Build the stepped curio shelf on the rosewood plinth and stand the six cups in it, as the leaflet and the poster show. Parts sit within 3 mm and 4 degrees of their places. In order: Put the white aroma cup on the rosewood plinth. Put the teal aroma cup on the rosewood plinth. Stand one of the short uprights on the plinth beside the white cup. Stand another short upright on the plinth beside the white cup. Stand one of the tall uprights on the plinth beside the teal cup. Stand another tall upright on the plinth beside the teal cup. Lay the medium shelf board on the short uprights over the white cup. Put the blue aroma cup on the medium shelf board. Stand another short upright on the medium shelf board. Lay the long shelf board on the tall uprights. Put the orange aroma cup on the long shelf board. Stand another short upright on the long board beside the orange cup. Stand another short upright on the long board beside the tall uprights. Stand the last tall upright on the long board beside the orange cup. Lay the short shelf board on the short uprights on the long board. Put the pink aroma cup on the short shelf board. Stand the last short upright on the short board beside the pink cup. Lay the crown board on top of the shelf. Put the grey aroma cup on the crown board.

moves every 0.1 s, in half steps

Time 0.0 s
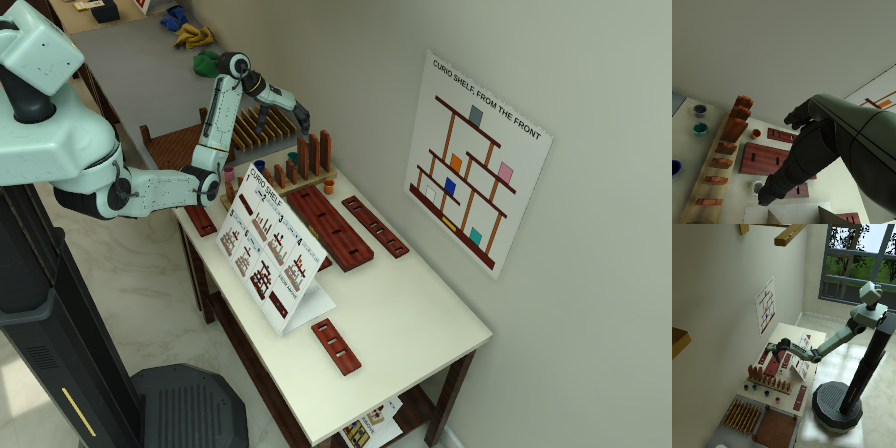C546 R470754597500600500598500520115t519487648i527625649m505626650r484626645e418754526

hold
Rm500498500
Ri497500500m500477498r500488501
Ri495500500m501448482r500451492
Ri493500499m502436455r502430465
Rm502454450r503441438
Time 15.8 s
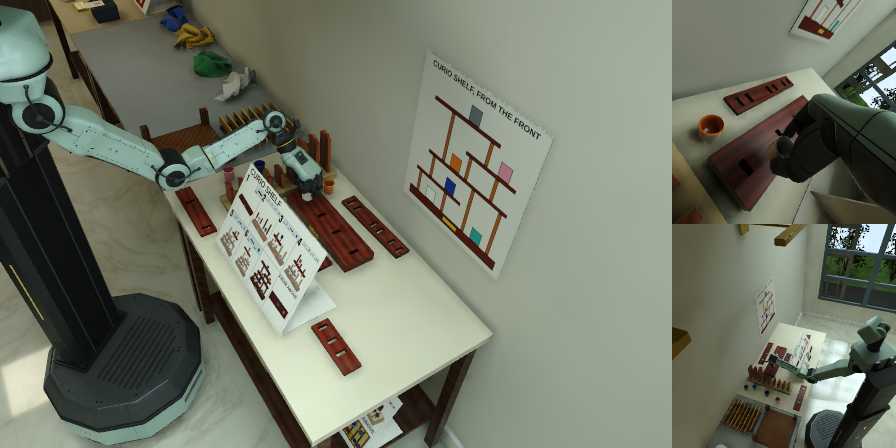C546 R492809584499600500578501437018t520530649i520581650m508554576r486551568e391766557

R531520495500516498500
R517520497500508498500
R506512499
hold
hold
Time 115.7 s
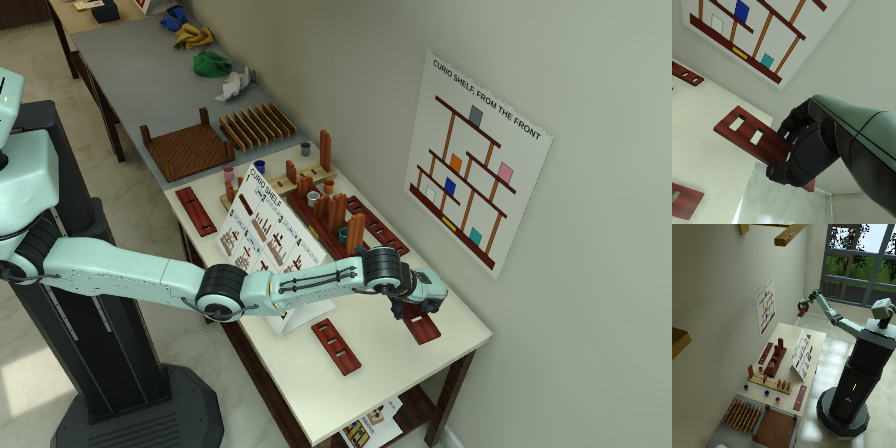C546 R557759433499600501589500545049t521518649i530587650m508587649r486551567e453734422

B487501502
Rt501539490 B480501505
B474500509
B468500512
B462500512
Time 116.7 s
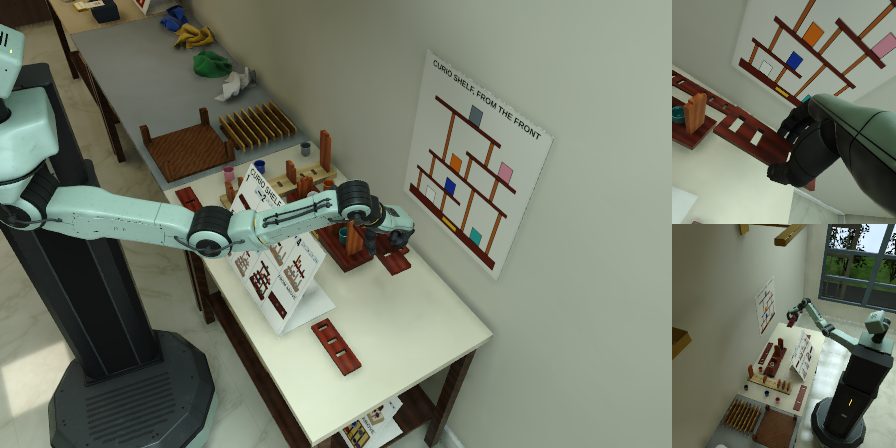C546 R542759486499600501586500551049t519519649i530587650m508587650r486551567e440734465

B439499517
B437498517
B437498516
B436498514
B436499514
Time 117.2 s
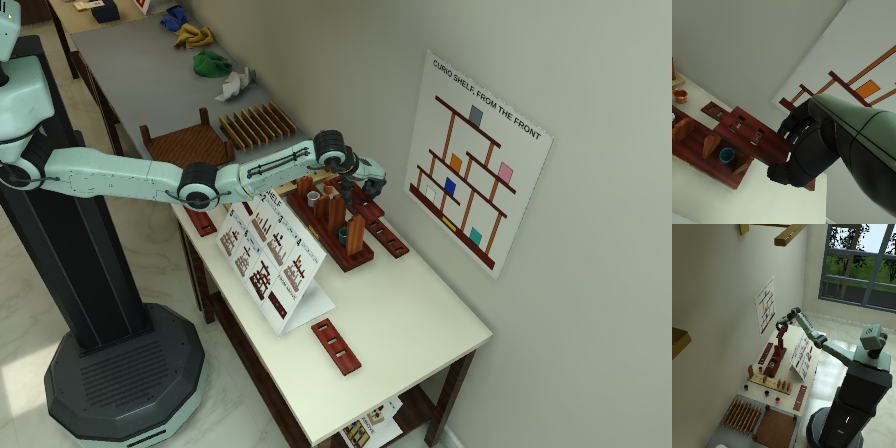C546 R527759531499600501583500556049t519519649i530587650m508587650r486551567e427734503

B438499514
B440499514
B442499513
B445499512
B449499511
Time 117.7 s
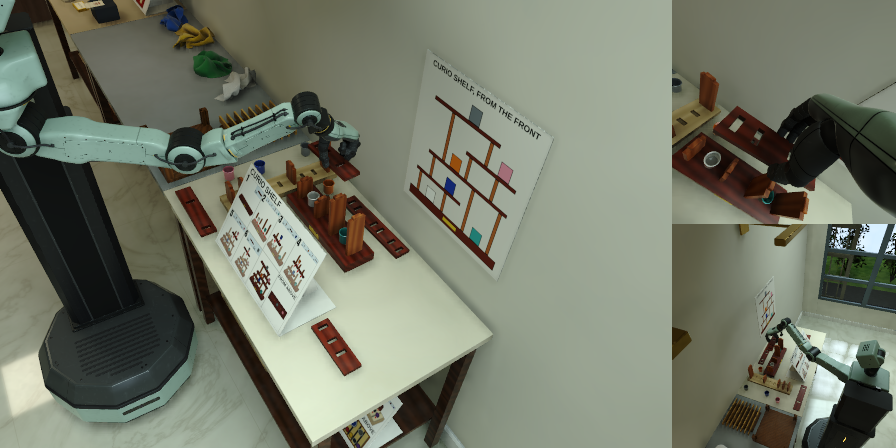C546 R511759570499600501580500560049t519519649i530587650m508587650r486551567e412734538

B453499510
B458499509
B463499507
B468499506
B474499504
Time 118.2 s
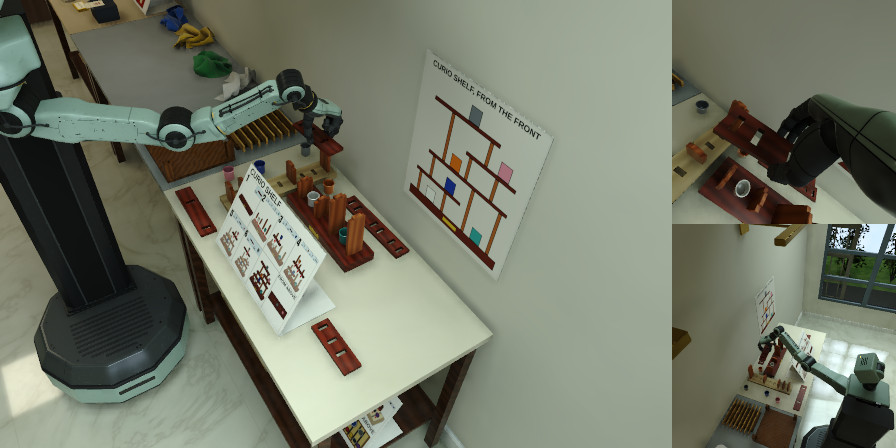C546 R499759596499600501578500563049t519519649i530587650m508587650r486551567e401734562

B481499503
B487499501
B494499501
hold
Rt502539490i499481496
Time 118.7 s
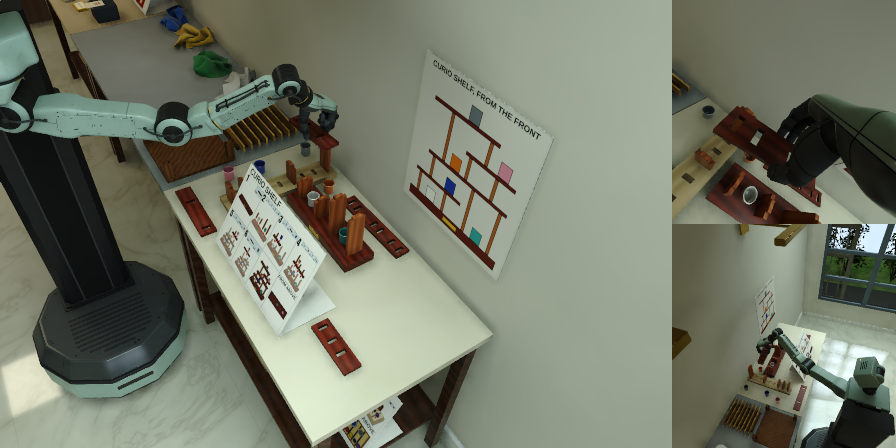C546 R497759600499600501578500563049t519519649i530587650m508587650r486551567e398734567

hold
hold
hold
hold
hold
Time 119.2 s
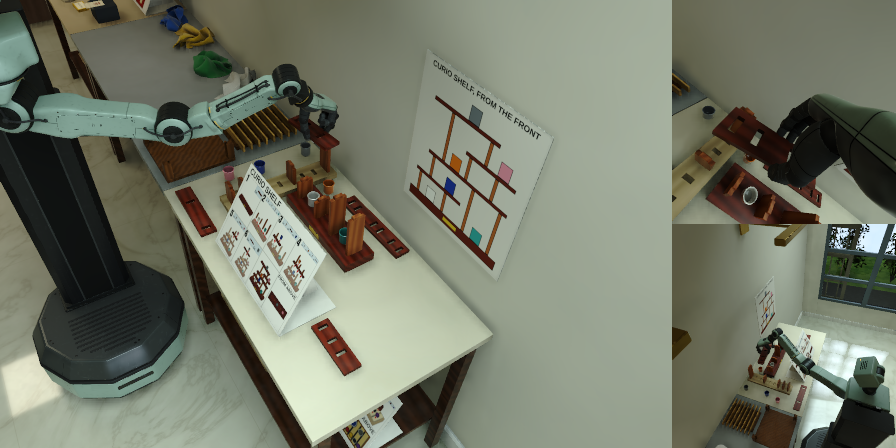C546 R497759600499600501577500563049t519519649i531587650m508587650r486551567e398734567

R501520485500502500500 B500500500
R503544468500504500500
R507566452500506500500
R509578444500508500500
R508586441500508500500
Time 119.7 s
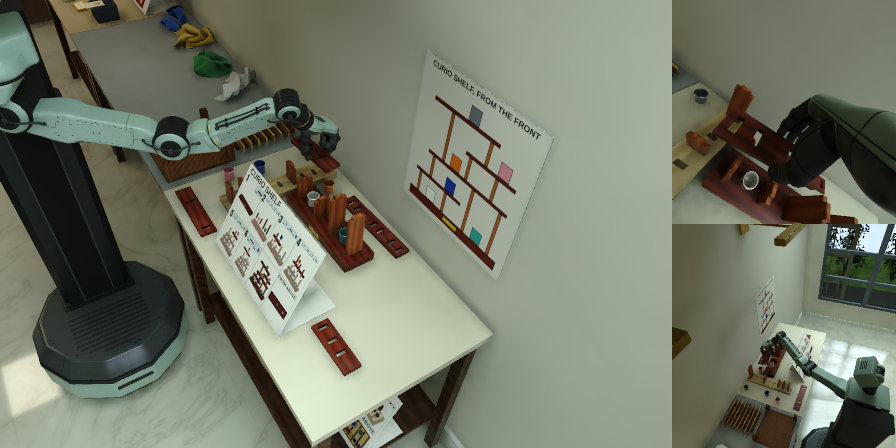C546 R499775589499600501581500559049t518519649i531587650m508587650r486551567e396742563

R507588443500508500500
R506582449500506500500
R504574457500506500500
R503556472
R500540487
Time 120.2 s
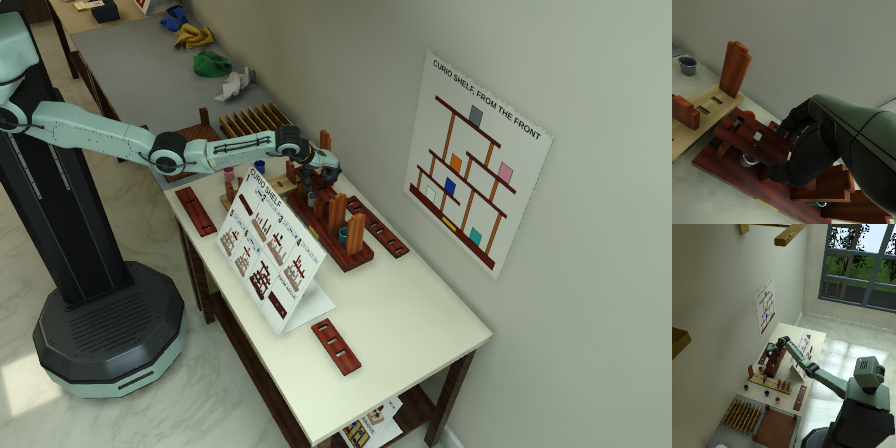C546 R500795578498600501583501555049t518519649i531587650m508588650r486551567e394751556

R500516496
R499504497
hold
hold
hold
R499500502
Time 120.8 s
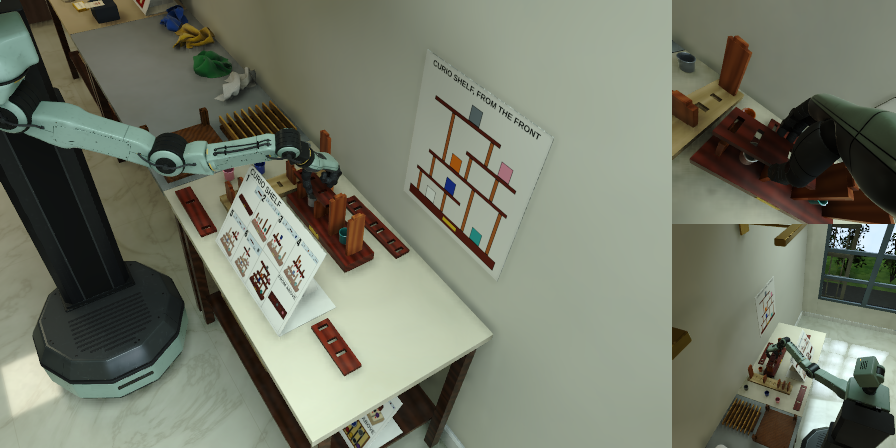C546 R500797578499600501584501555049t518519649i531587650m508588650r486551567e393752556

Rt504539489
hold
hold
R500502500500502500500
R500508500
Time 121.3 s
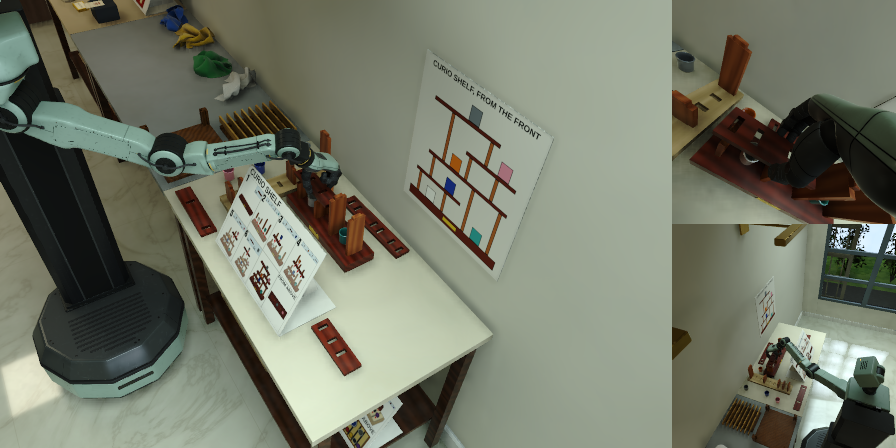C546 R500797578499600501584501554049t519519648i531587651m508588650r486551567e393752556

R500510500500502500500
R500510500503504499500
R500508500
R499510497
R498510499
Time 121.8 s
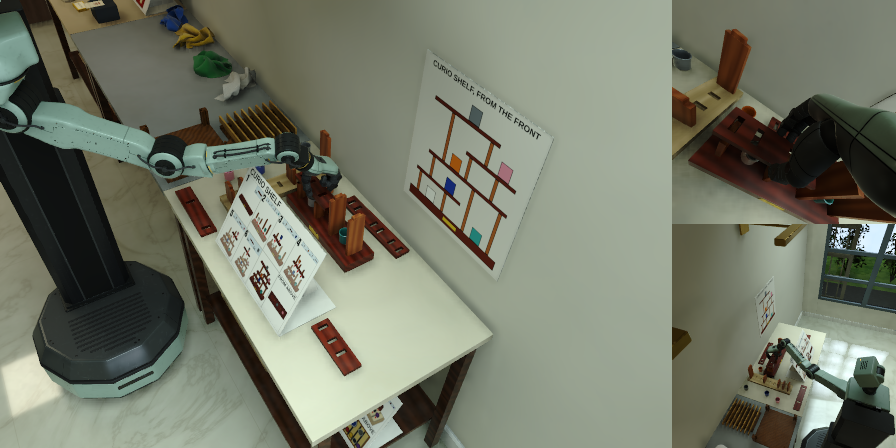C546 R500801578499600502585500553049t519519648i531587651m508588650r486551567e392754556

R500510500t505538490i498480495
R500508500
R500508500
R500508500
hold
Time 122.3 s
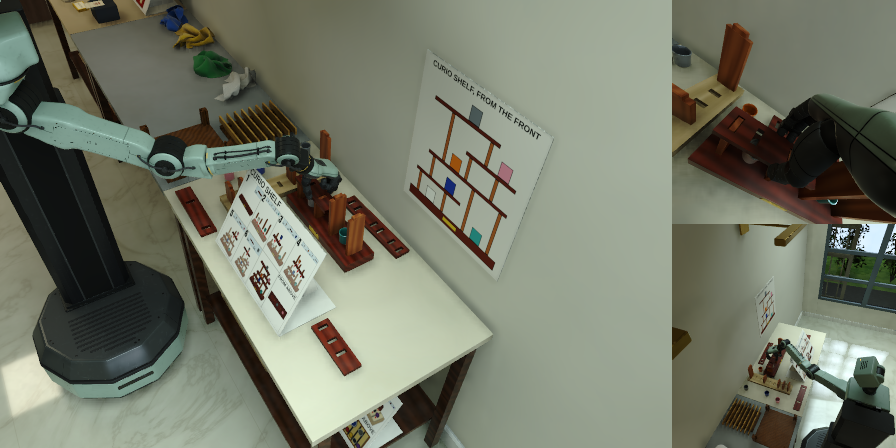C546 R500803578499600502585500553049t519519649i532587650m508588650r486551567e392754556

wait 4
R498502499t502522496i498489498m500490497
Rt500502500i500499500m500499500
Rt500499500i500501500m500501500
hold
Rt501500500i500501500m500501500
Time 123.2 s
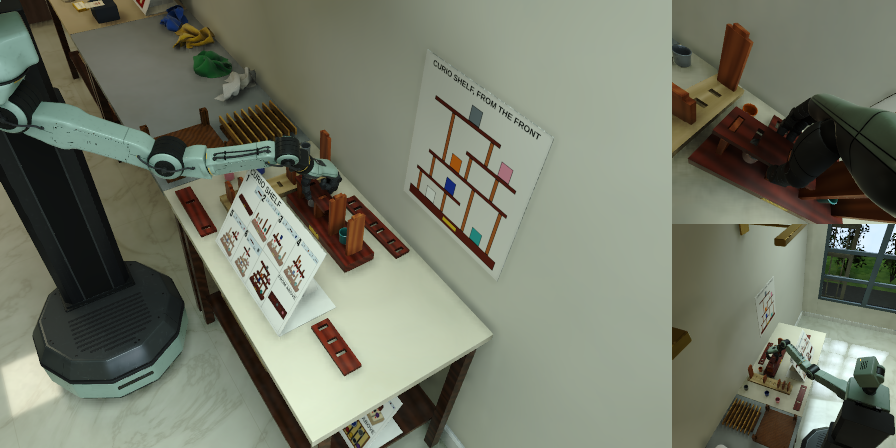C546 R500803578499600502585500553054t519516649i531590651m508590650r486551567e392754556

Rt500499500
Rt500496500i500504500m500504500
Rt500495499i500509499m500508499r500498505
Rt500494500i499511499m500510500r500499506
Rt500494500i499510499m500510500r500499506
Rt500494500i500508500m500508500r500499507
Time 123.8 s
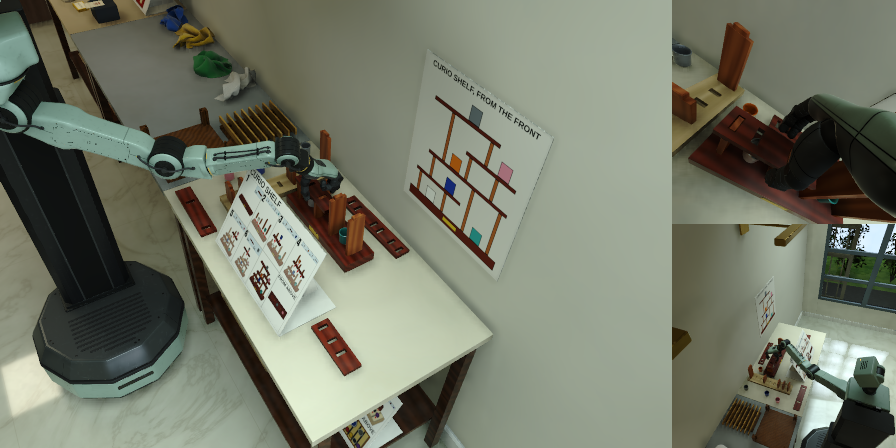C546 R500803578499600502585500553069t519510648i531600650m508599650r486550572e392755556

Rt500497500i500505500
Rr500499504
hold
R500490500r500500501
R500474500r500500501
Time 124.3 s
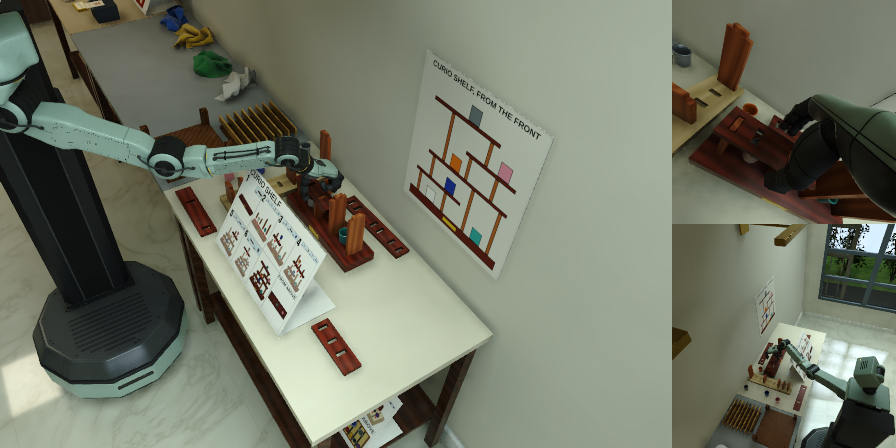C546 R500803578499600502585500553080t519506648i531606650m508605650r486549579e392754556

R500462500
R500464500
R500476500
R500488500
hold
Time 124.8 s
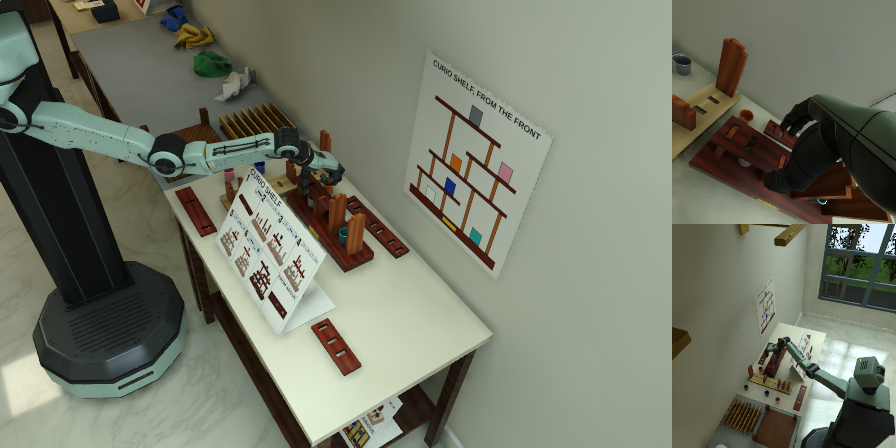C546 R500795578499600502585500553080t519506648i531606650m508605650r486549580e393753556

hold
hold
Rt500498501i499502501m500496499
Rt500493501i496509501m498479490
Rt500486500i493511500m498454467
Rt500484498i492515498m500455449
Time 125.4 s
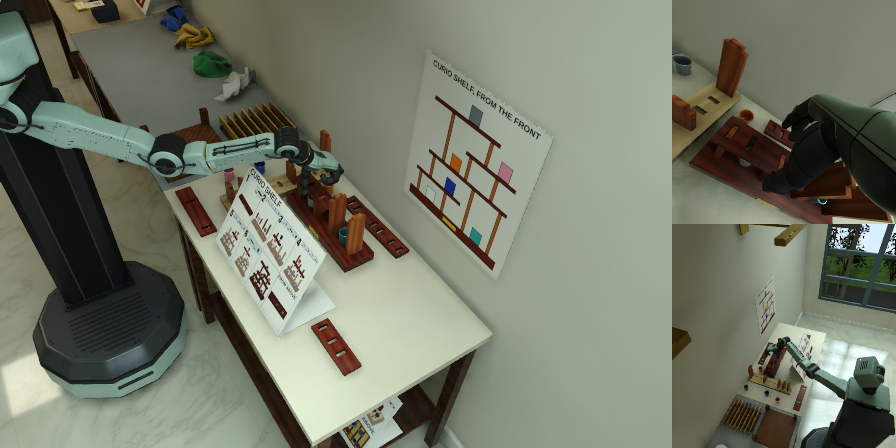C546 R500795578499600502585500553079t519499649i527615651m508579637r486549580e393753556

Ri493510498m500473458
Ri497506499m501492479
Ri498501500m501497492
Rm500500494
hold
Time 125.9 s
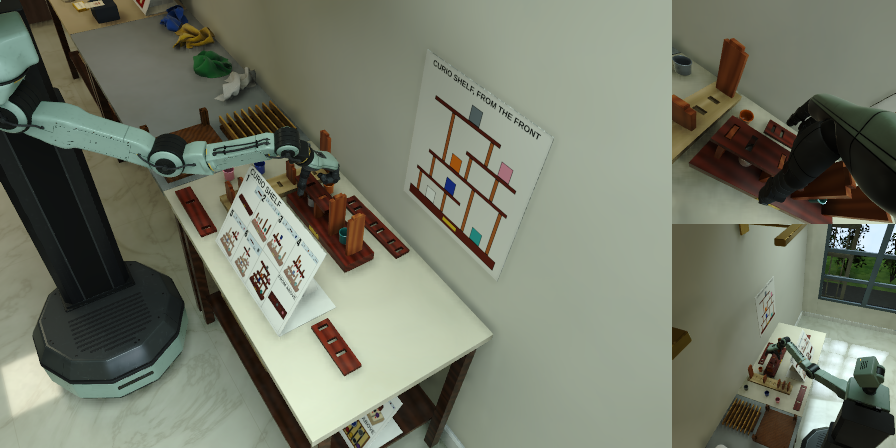C546 R500795578499600502585500553081t519488647i520624649m508552592r486549580e393753556

hold
R485494517500502500500t500508502i499491502
R466490534497504501500t500512502i499488502
R452488549497506501500t501514501i500486501
R447486556500506500500t500511500i500489500
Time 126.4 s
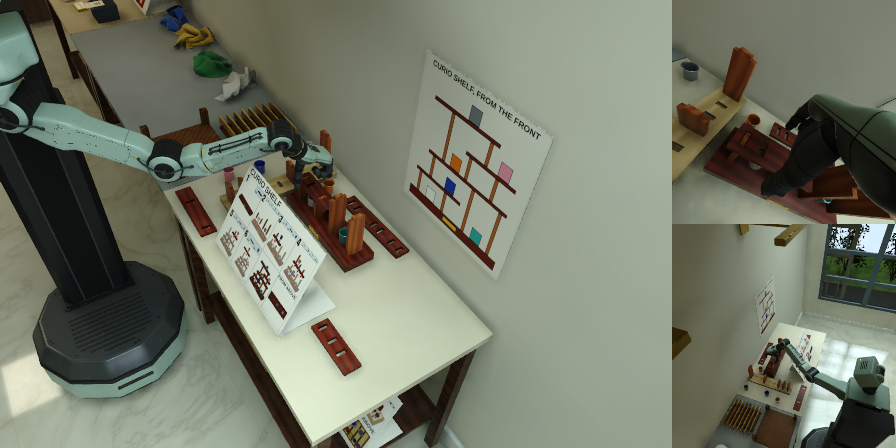C546 R494793584499600501586500550064t519499649i519612650m507553590r486549580e389761560

R439490561500506500500t500509500i500490500
R434492567499508502500t500509500i500490500
R428496573499508502500t500504500i500496500
R427502575499508502500t500503500i500496500
R426510574499508502500t500503500
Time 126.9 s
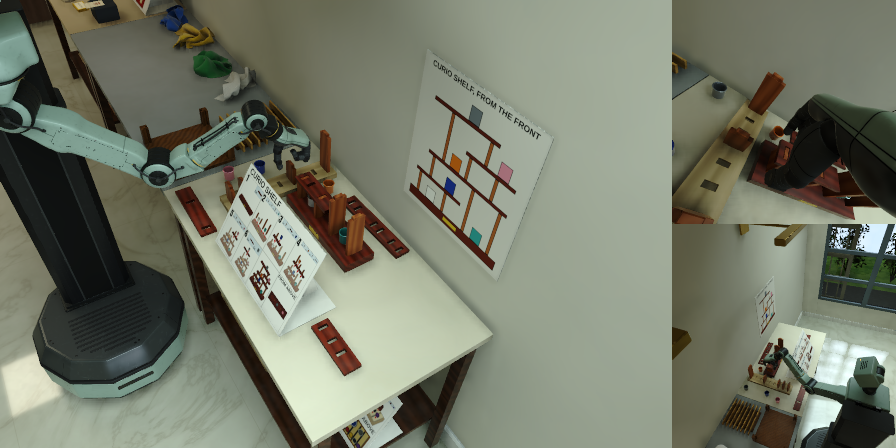C546 R476792603500600501590499543047t520510649i519600650m507553590r486549580e377777571

R427518572499508502500
R429528572499508502500t500499500
R433538569499506502500t500505500i501493500m501500498r500500499
R435546565499506502500t500501500i500500499m501500500r500499500
R438552563499506502500t500504500i500498500r500499500
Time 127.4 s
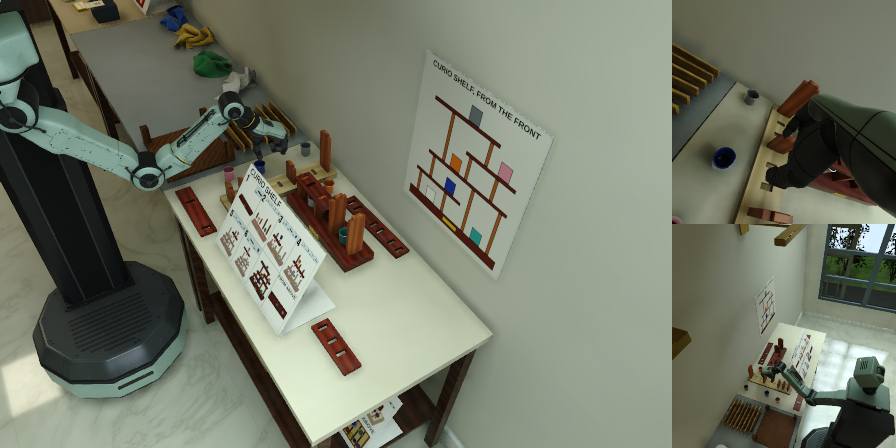C546 R457800622500600501593500537040t520514649i520595650m508553589r486548579e363789580

R443554558500506500500t500499500i500504500m500500501r500500501
R452554549500506500500
R464548535t500499500i500502500
R479538519500502500500
R491524509
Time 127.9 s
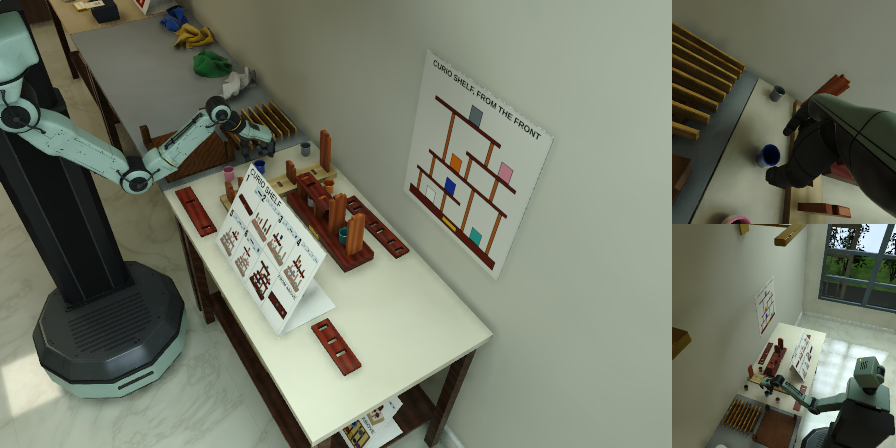C546 R446814634500600500595500532043t520513649i520598650m508553590r486548580e351797584

R496510503
hold
R500500500
hold
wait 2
R500520500t500503500i500497500
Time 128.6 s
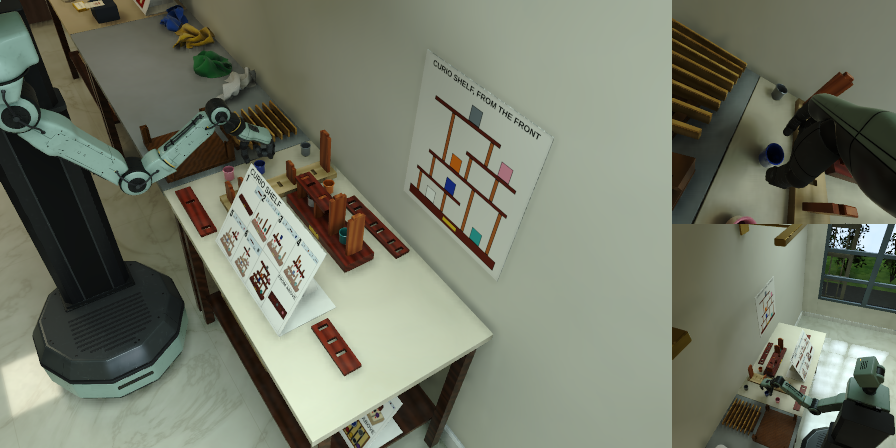C546 R445815634500600500595500532043t520513649i520598650m508553590r486548580e351797584

R500542500t500507500i500493500
R501546498t500510500i500490500
R501536498t500511500i500489500
R500520500500500500500t500511500i501489500
Rt500510500i501489500
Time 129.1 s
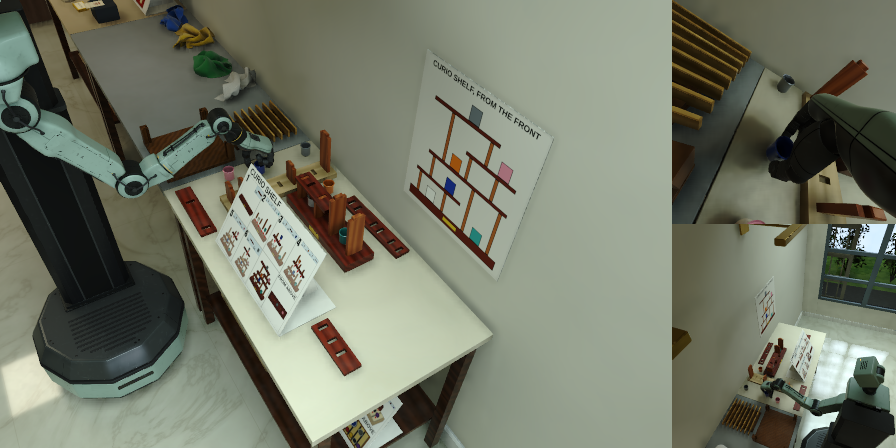C546 R446825634500600500595500532023t519526649i520585650m508553590r486548580e348799582

Rt500510500
Rt500501499i500498499
Rt501505498i501493498m500500498r500500498
Rt501510497i501488497m500499496r500500496
Rt501513497i501488497
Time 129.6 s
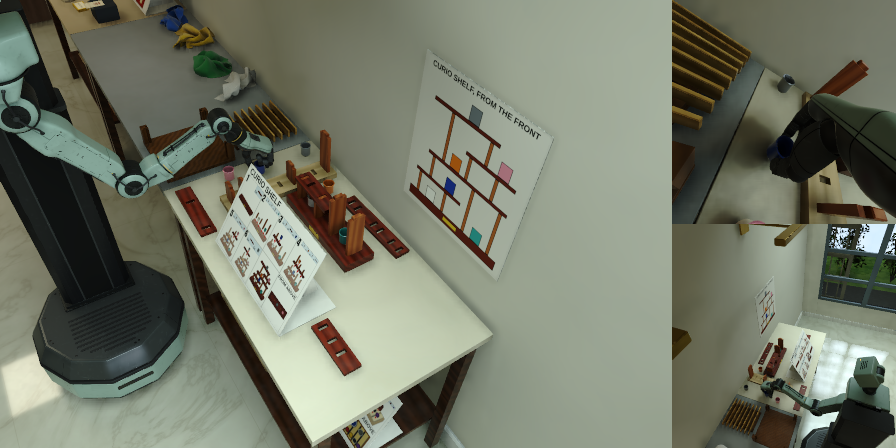C546 R446825634500600500595500532018t519529649i520581650m508552588r486548578e348799582

Rt501513497i501487497m500500496r500500496
Rt501513497m500500496r500500497
Ri502487497m500500496r500500497
R500496500m500500496r500501497
R502476496
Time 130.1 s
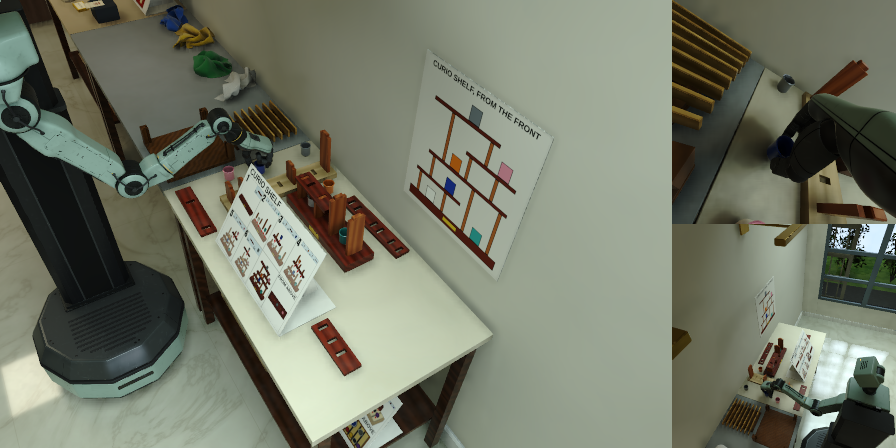C546 R446824634500600500595500532017t519530648i520581650m508552581r486549573e348799582

R508454488m500500496r500501497
R525438473
R542430454499498502500m500501497r500501497
R553428444499496502500
R559432438500496500500
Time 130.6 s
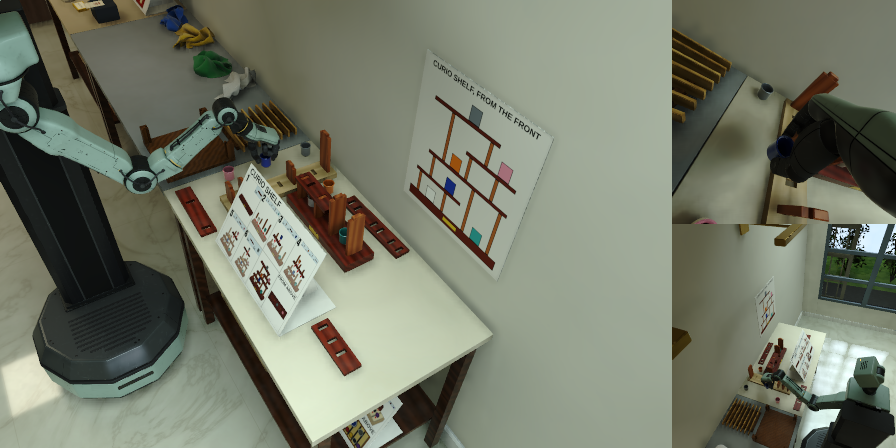C546 R452810626500600500594500533018t519530648i520581650m508553577r486550569e358793581

R560436436m500501499r500502499
R561440435500498500500
R563446431500496500500
R566452428
R567460427500498500500
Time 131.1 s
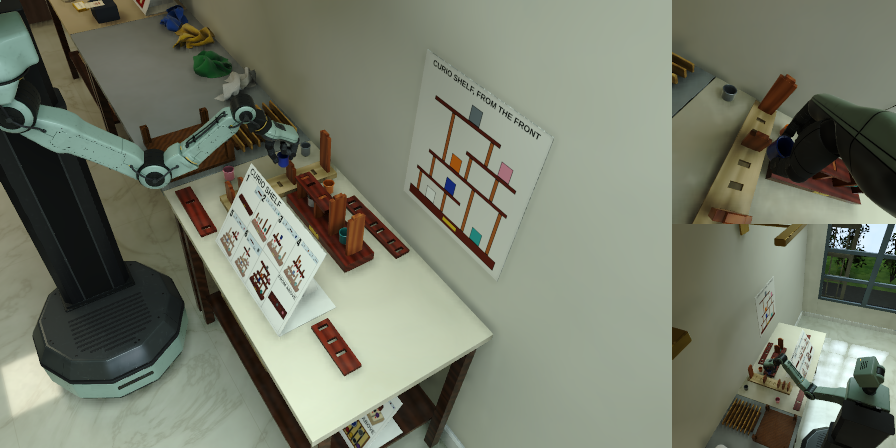C546 R471792606499600500593501537018t519530648i520581650m508554576r486552568e374780574

R570466426498496499500
R571476424499496497500
R571484424501496498500
R571494424
R570500426501498498500
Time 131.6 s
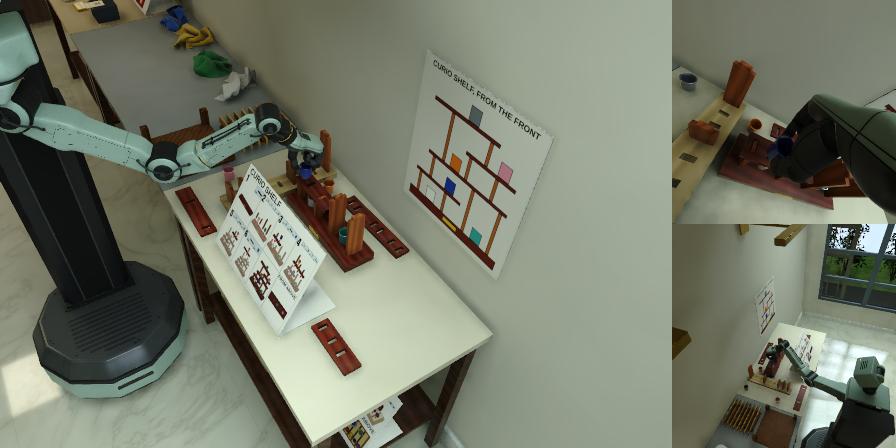C546 R491787585499600500592501540018t519530648i520581650m508554576r486552568e388763562

R561510435499496497500
R553514442
R541520456
R524524474
R511520488
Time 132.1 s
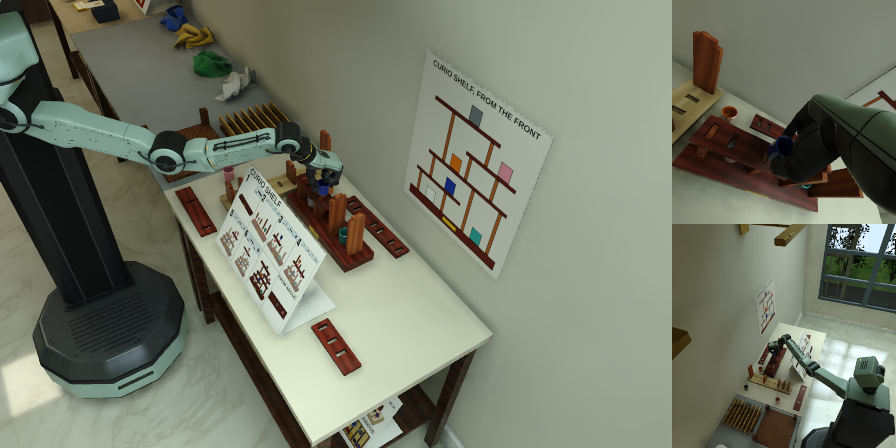C546 R504791571499600500591501542018t519530648i520581650m508554576r486552568e394749555

R504510497
R501502503501498498500
R499500502
hold
hold
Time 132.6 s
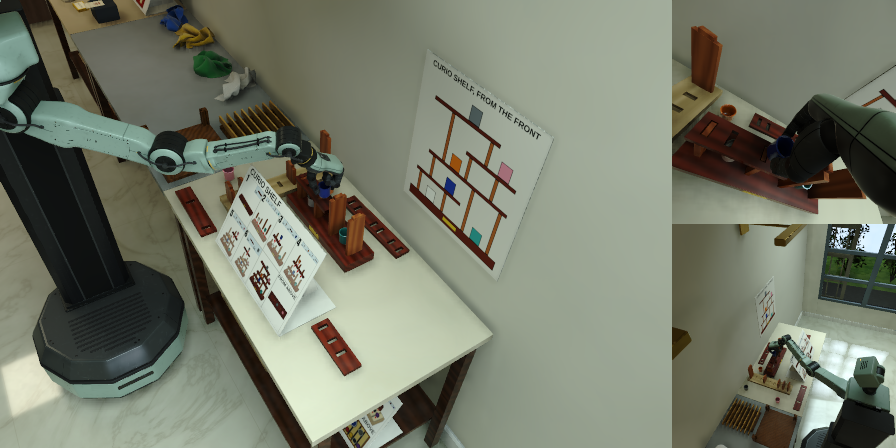C546 R504792570500600500590500543018t519530648i520581650m508554576r486552568e394749554

hold
R499508502499500497500
R497516501
R498518499
R498512499501500498500
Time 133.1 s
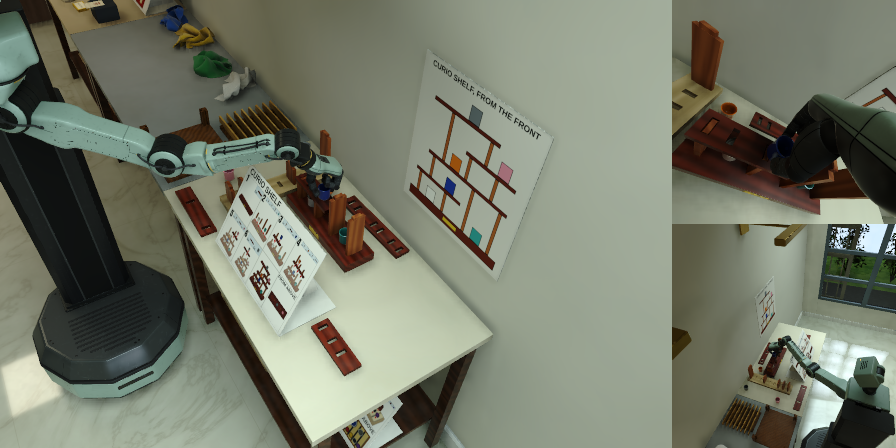C546 R504795571501600500590499543018t519530648i520581650m508554576r486552568e393751554

R498508499
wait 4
Rt501506499i501493499
Rt500501500i500499500
Rt500499500i500501500
hold
Rt500499500i500501500
Rt500499500
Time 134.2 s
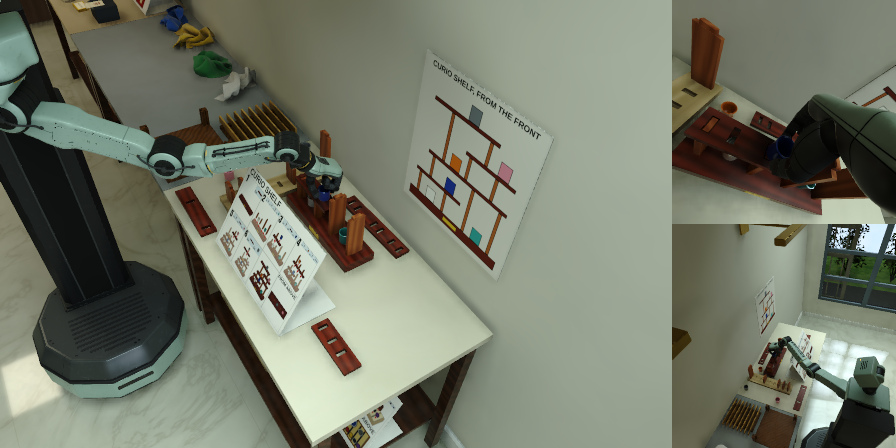C546 R504796570502600500590498543021t519528649i520583650m508554576r486552568e393753554

Rt500495500i499505500m500500501r500500501
Rt500492500i499509500m500499506r500498505
Rt500490500i499511500m500498509r500499506
Rt500489500i500511500m500498509r500499506
Rt500489500i500511500m500500507r500499506
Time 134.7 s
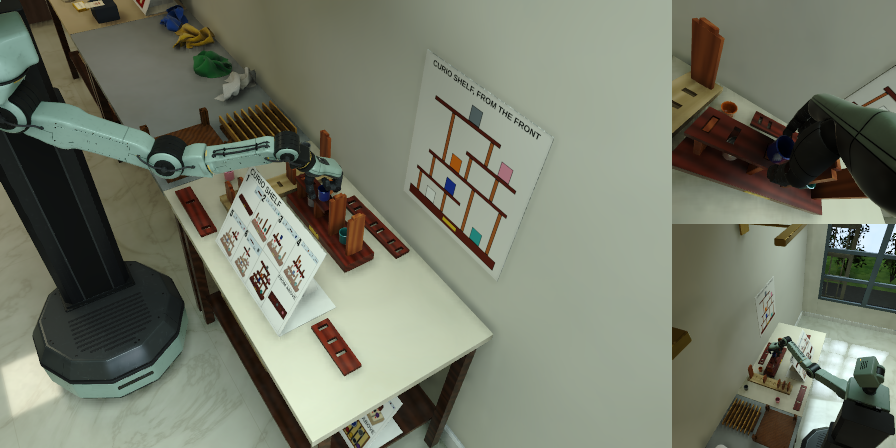C546 R504796570502600500590498543039t519515649i519597650m508552586r486551575e393753554

Rt500490500i500510500r500498505
Rm499501503r500498504
hold
Rm500500501
hold
R500486500
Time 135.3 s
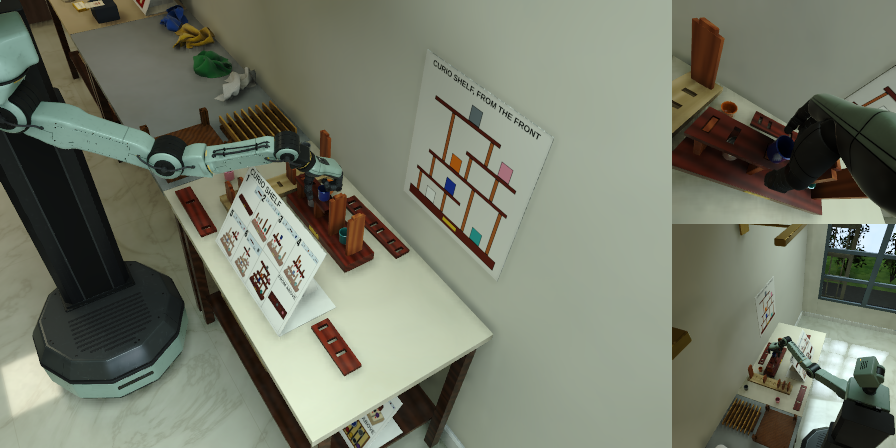C546 R504796570502600500590498543052t519507649i519605650m508553590r486548579e393753554

R500464500
R499450502500502500500
R495454504500504500500
R491466513499510502500
R484478526499522502500
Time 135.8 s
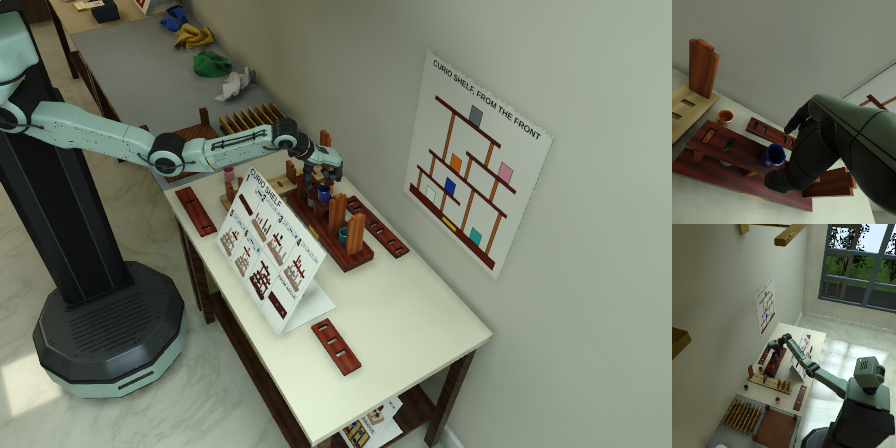C546 R503785572502600500592499539052t519507649i519605650m508553590r486548579e394751556

R479490536500530500500
R474500541500536500500
R474508543499538502500
R474512543499538502500
R473512543500538500500
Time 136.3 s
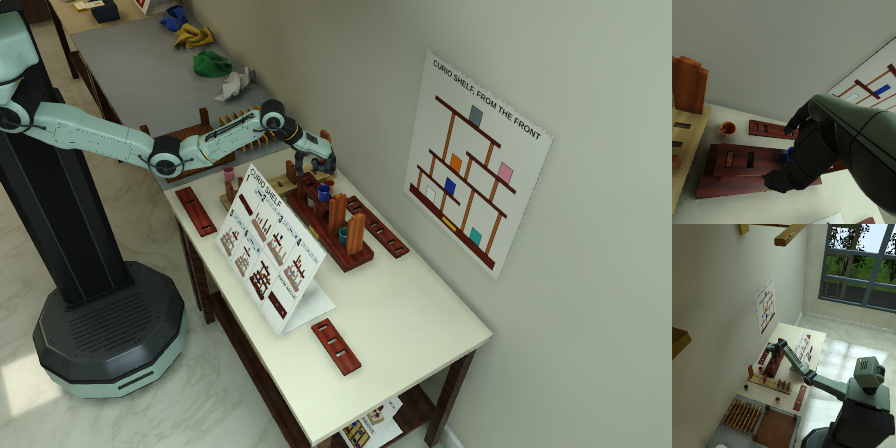C546 R497785583501600500600499506052t519507649i519605650m508553590r486548579e388762567

R473514544500538500500
R473514544499538502500
R473514544499538502500
R474514543499538502500
R474514543499538502500
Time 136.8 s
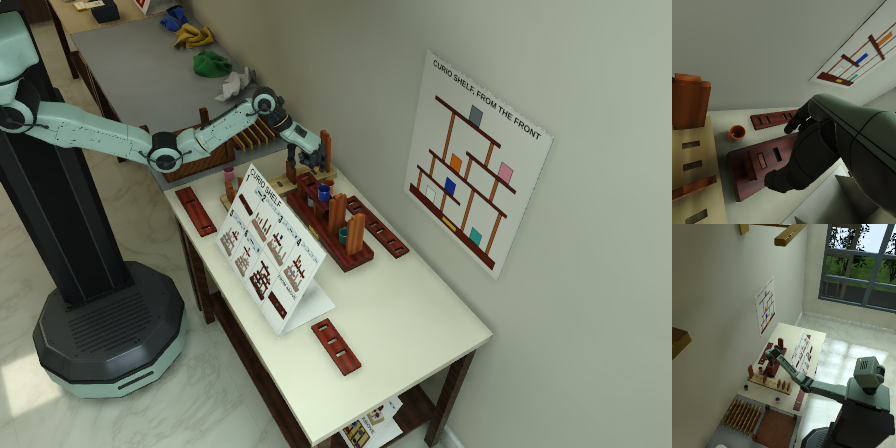C546 R489789595501600500595499470052t519507649i519605650m508553590r486548579e383767579

R473512544499538502500
R474512545499538502500
R474512545500538500500
R474514543500536500500
R474514543499538502500
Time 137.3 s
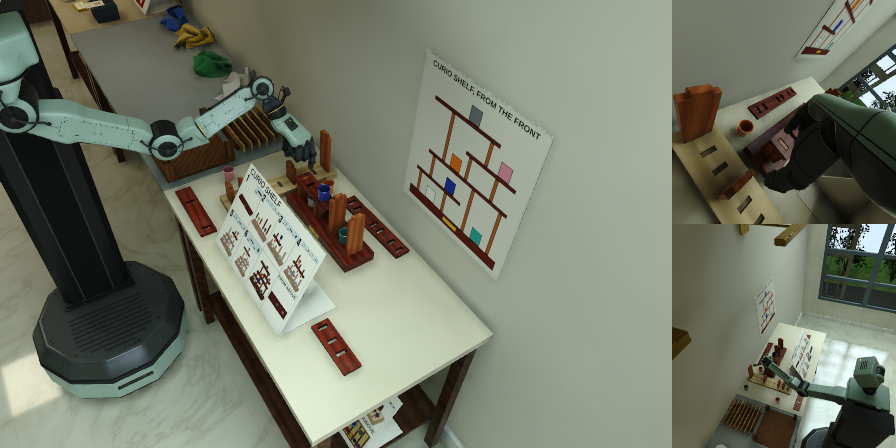C546 R482793607501600500578500438052t519507649i519605650m508553590r486548579e380764590

R474516543499538502500
R474520541499536502500
R476524537500532500500
R482526531500526500500
R488528519499516502500
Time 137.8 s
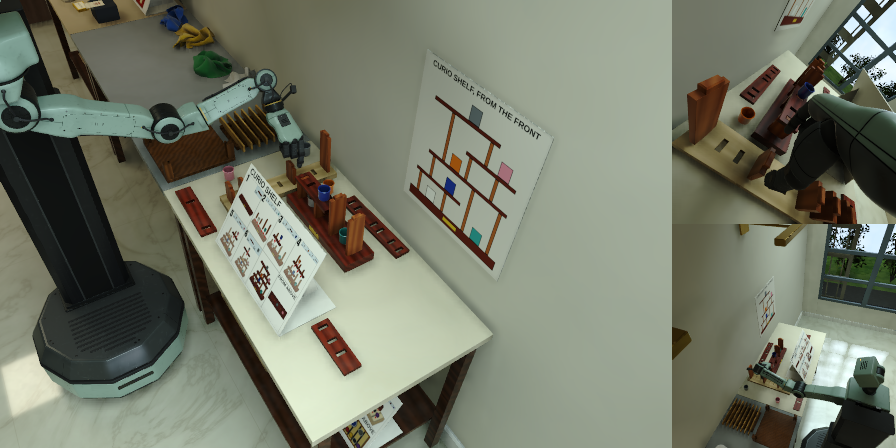C546 R476799617501600500554500416052t519507649i519605650m508553590r486548579e380756600

R493520510500508500500
R496510503
hold
hold
hold
hold
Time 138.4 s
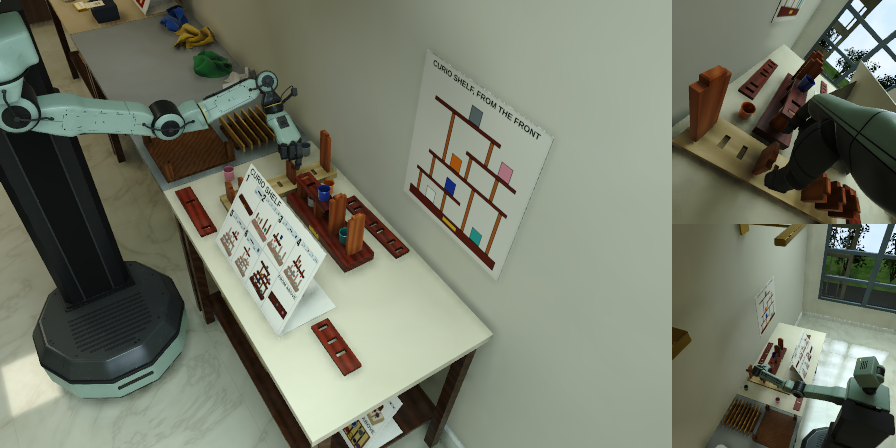C546 R475802619501600500551500414052t519507649i519605650m508553590r486548579e380755601

R500514500t500504500i500498500
R501530498t500507500i500495500
R501538498t500510500i500492500
R500538500t500511500i500490500
R500530500502500501500t500511500i500489500
